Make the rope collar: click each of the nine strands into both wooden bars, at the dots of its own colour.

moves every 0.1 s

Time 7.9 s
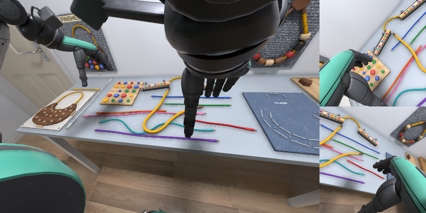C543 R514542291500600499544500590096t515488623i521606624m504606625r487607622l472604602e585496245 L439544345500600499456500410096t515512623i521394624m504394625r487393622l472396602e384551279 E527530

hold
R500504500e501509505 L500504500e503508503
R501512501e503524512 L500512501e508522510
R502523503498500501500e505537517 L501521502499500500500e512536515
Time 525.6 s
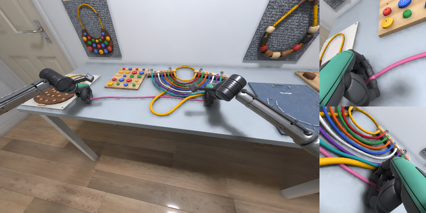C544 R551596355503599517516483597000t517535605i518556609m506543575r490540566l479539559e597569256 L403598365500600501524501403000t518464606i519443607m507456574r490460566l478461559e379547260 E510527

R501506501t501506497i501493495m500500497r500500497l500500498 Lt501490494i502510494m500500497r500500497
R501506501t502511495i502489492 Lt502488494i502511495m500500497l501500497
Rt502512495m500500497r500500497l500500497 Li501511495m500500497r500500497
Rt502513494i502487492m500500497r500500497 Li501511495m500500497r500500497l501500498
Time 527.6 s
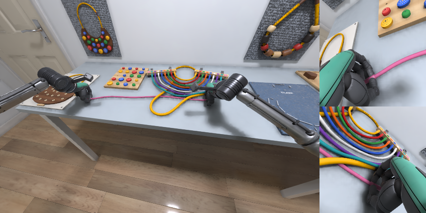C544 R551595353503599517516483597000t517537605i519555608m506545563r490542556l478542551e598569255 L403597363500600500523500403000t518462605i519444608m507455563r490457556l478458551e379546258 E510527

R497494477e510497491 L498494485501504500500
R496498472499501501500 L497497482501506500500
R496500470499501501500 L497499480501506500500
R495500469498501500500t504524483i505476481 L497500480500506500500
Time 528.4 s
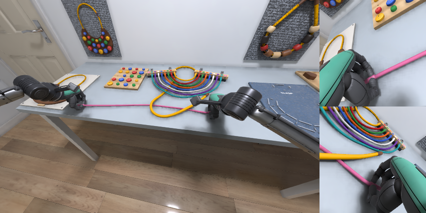C544 R548594331503599514519486597000t517537606i519555609m506545563r490543556l478542551e605570246 L401595349500600503508503400000t518462605i519444608m507455563r490457556l478458551e373533245 E510527

R495501469 L497500480500506500500
R495500469498501500500e508498490 L497500480500506500500
R495500470498502500500 L497501481501507500500
R496500471 L497500481501507500500
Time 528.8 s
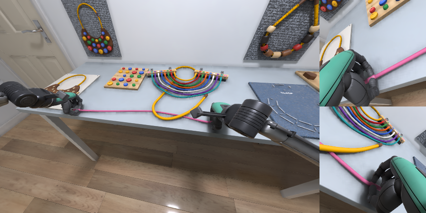C544 R546594318503599512521488597000t517537606i519554609m506545563r490543556l478542551e608570241 L399595341500600504499504400000t518462605i519444608m507455563r490457556l478458551e372525238 E510527

R495501471499501501500 L497500481501506500500
R496500474498501501500 L497499484500505500500
R497500481 L498500488500504500500
R499500489 L499500493
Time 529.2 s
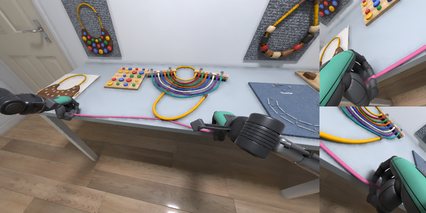C544 R544594308502599510522490597000t517537606i519554609m506545563r490543556l478542551e610570238 L398595335500600505492505400000t518462605i519444608m507455563r490457556l478458551e372518232 E510527

hold
R500500499 L500500499
hold
hold
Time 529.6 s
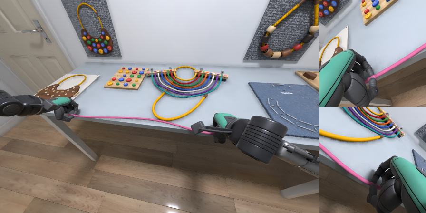C544 R544594307502600510522490597000t517537606i519554609m506545563r490543556l478542551e610570237 L398595334500600505491505400000t518462605i519444608m507455563r490457556l478458551e372518232 E510527

hold
hold
hold
hold
R500500500
hold
hold
R500500500
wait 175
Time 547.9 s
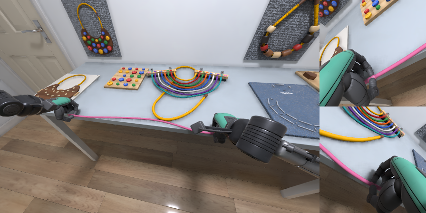C544 R544595307502600510522490597000t517537606i519554609m506545563r490543556l478542551e610570237 L398595334500600505491505400000t518462605i519444608m507455563r490457556l478458551e372518232 E510527

R500496500 L500496500
R500492500 L501491499
R499483499 L502483498
R499476499 L503476498500501500500e500497492
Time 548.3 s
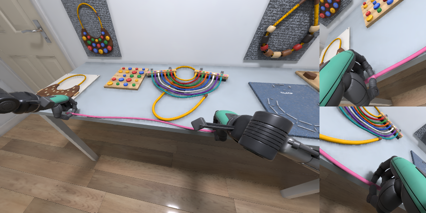C544 R544590307502600510522490597000t517537606i519554609m506545563r490543556l478542551e610570238 L399591334500600505491505400000t518462605i519445608m507455563r490457556l478458551e373517230 E510527

R500466499500499500500 L507466498
R502459500501498500500e501485513 L512459498500502499500
R504453500501497501500e502483514 L516453498501503499500
R506449501501496501500e502482514 L519450498501504499500
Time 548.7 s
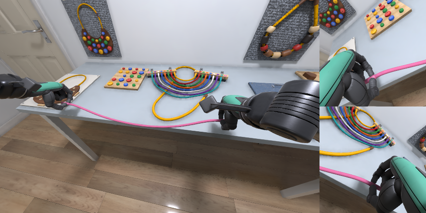C544 R545573307501599511519489597000t517537606i519554609m506545563r490543556l478542551e610564243 L404574333501600506488506401000t518462605i519445608m507455563r490457556l478458551e373515227 E510527

R506447501501496501500e501480515 L521448498501505499500
R506447501501496501500e505469512 L522448498500505498500
R505451501502495501500e510462506 L522451498500506498500
R506456502502493502500e511467499 L523456498501507498500
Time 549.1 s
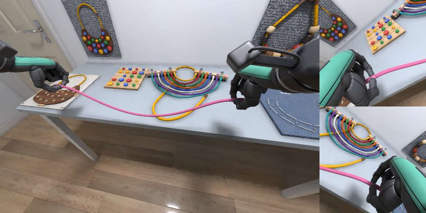C544 R547553308499599513513487598000t517537606i519554609m506545563r490543556l478542551e612553248 L413554333504600507481507402000t518462605i519445608m507455563r490457556l478458551e373516228 E510527

R507469501503490503500e511483490 L524468498502510497500
R508480502504487504500 L525479498502514496500
R508491502506484504500 L527491498503517495500
R508496502507482505500e513509467 L528497498503519494500
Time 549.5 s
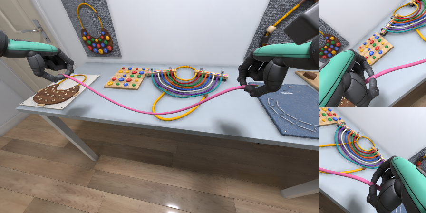C544 R550546309491598518495481598000t517537606i519554609m506545563r490543556l478542551e617549241 L423546332511599509463512408000t518462605i519445608m507455563r490457556l478458551e372520232 E510527

R508499501507481505500e512510465 L528500498503520494500
R508500502506481505500 L528500499503520494500
R508500502506481505500 L528500499504520494500
R508501502507481505500 L527500499504520494500
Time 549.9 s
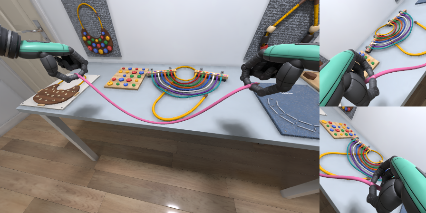C544 R552546310479595523471472591000t517537606i519554609m506545563r490543556l478542551e621552228 L435546332521597509440520423000t518462605i519445608m507455563r490457556l478458551e372525237 E510527

R508500502507481505500 L527500498503520494500
R509500503507481505500 L528500498503520494500
R508500503506481505500 L528500499503520494500
R508501503506481505500 L528500499504520494500
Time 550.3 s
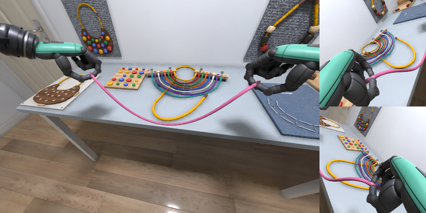C544 R555546311466591524450461578000t517537606i519554609m506545563r490543556l478542551e623554220 L447546331531595506423529443000t518462605i519445608m507455563r490457556l478458551e373531245 E510527

R508501503507481505500 L529499499504520494500
R509501503507481505500 L531500499503519494500
R509500503506481504500 L534500499503519494500
R510500503506481504500 L537500498503519495500
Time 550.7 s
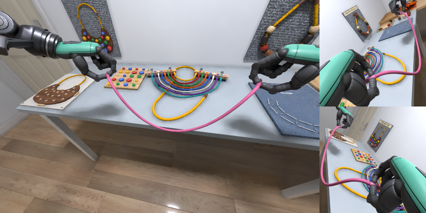C544 R558546312454586521435451559000t517537606i519554609m506545563r490543556l478542551e620561222 L460546331540592501413538467000t518462605i519445608m507455563r490457556l478458551e377539257 E510527

R510500503506482504500 L538500498503519495500
R509499502506484504500 L535500498503517495500
R506499501504488503500 L526499498502512496500
R504499501503492501500 L517499498502508498500
